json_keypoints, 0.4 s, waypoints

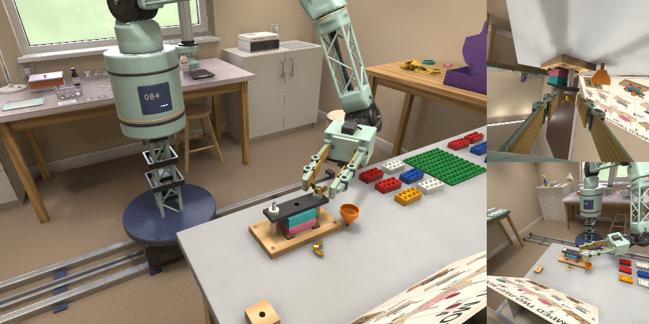R 941 178 100, 49 -86 -9, 87 50 0, 50. Camera 1393 -244 500, -78 39 -49, 46 89 -3
{"arm": {"points": [882.1, 281.3, 110.9, 911.1, 160.3, 100.1, 971.6, 194.8, 100.4]}}

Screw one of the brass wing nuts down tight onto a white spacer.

{"arm": {"points": [890.7, 268.2, 172.2, 911.0, 160.6, 112.0, 971.9, 194.4, 112.3]}}
